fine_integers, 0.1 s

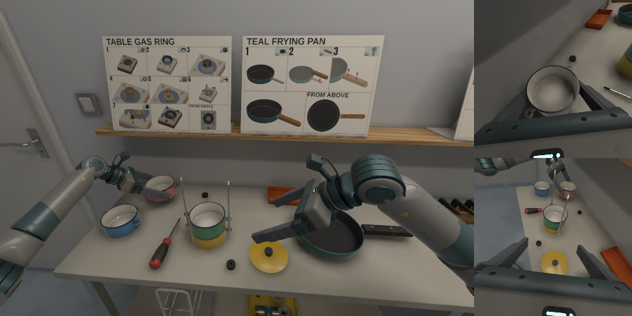R 530 -40 182, 29 65 -70, 91 -40 0, 128. L 786 380 60, 50 -58 -64, -76 -65 0, 115. Base. Head 5 28. Camera 147 9 563, 88 8 -47, 9 -100 0
53022,-4029,18247,-21504,-13988,-8968,12800,78593,38028,5960,23301,-10737,10914,11537,0,0,0,881,4901

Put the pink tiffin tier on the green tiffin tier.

52973,-4026,18277,-21503,-13990,-8975,12800,75537,37051,11418,23134,-10947,10828,10536,6,-13,3,884,4902
